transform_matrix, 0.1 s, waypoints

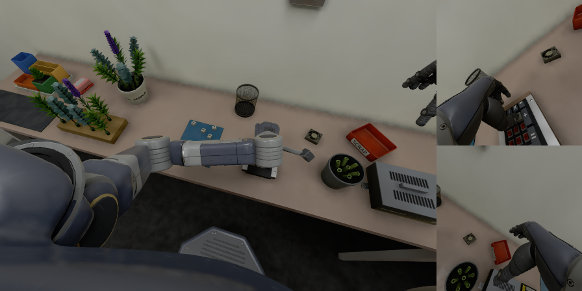R 513 -314 1165, 0 0 -100, 100 0 0, 96, tips 15 -12 123, 21 106 124, 4 106 125, -13 107 122, -28 104 102. L 482 -43 902, 16 -1 -99, -99 -2 -16, 24, tips 14 -20 123, 15 -76 125, 6 -43 74, -9 -40 66, -22 -39 60. Base. Head 17 59. Camera 92 19 1469, 50 15 -85, 30 -95 0
right matrix: 0.001 1.000 0.001 0.513 1.000 -0.001 0.002 -0.314 0.002 0.001 -1.000 1.165; gripper: 0.096; thumb: 0.015 -0.012 0.123; index: 0.021 0.106 0.124; middle: 0.004 0.106 0.125; ring: -0.013 0.107 0.122; little: -0.028 0.104 0.102
left matrix: 0.019 -0.986 0.164 0.482 -1.000 -0.021 -0.009 -0.043 0.012 -0.164 -0.986 0.902; gripper: 0.024; thumb: 0.014 -0.020 0.123; index: 0.015 -0.076 0.125; middle: 0.006 -0.043 0.074; ring: -0.009 -0.040 0.066; little: -0.022 -0.039 0.060
base: 0.000 0.000 0.000
head: 0.303 1.026

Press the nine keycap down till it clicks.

right matrix: 0.001 1.000 -0.001 0.515 1.000 -0.001 0.001 -0.314 0.001 -0.001 -1.000 1.165
left matrix: 0.028 -0.986 0.162 0.484 -1.000 -0.027 0.004 -0.041 0.000 -0.162 -0.987 0.880; gripper: 0.027; thumb: 0.015 -0.018 0.125; index: 0.015 -0.075 0.126; little: -0.021 -0.039 0.060
base: 0.001 -0.001 0.000
head: 0.302 1.025
